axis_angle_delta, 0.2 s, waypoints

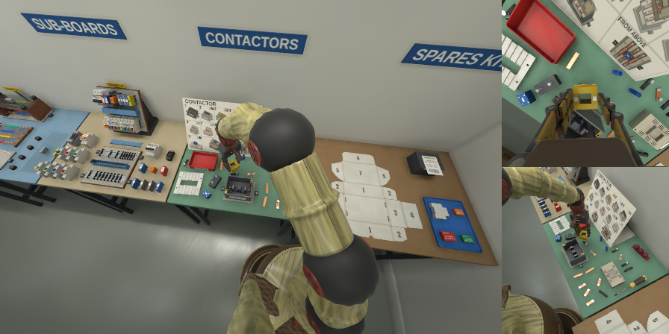R 406 504 118, 1 1 -100, 87 -49 1, 52. Camera 34 226 929, 43 20 -88, 43 -90 0

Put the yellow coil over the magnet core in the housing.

position: -3.4 -3.1 1.3; rotation: -0.01 0.03 1.00 19.5; gripper: 4.7
